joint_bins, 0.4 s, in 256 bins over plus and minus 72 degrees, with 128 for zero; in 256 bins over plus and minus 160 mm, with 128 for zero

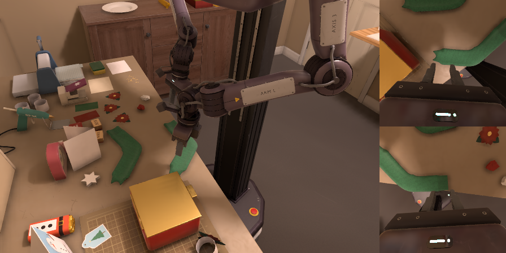R joints -40 41 -47 113 28 -51 44, 128 -172 104, 19 -3 -98, -15 -99 0, 36. L joints -4 21 -46 95 -34 -64 16, 283 28 106, 6 -14 -99, -91 -41 0, 36. Torso joints 943. Base. Camera 748 505 747, -56 -53 -64, -70 71 2

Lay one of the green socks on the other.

128 128 128 129 129 128 128 84 128 128 128 129 128 127 128 83 98 128 128 128
